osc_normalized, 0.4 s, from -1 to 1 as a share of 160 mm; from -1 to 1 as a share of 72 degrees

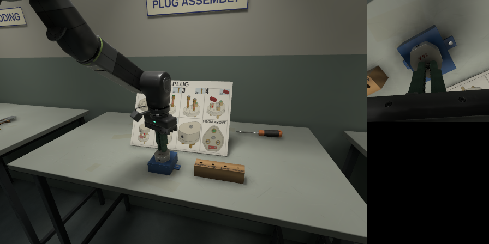R 636 -98 79, 0 0 -100, 31 95 0, 7. Base. Camera 130 -383 417, 86 34 -39, 36 -93 -3

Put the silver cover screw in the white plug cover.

[0.001, 0.001, -0.018, 0.000, -0.001, -0.049, 1.00, 0.000, 0.000, 0.000]
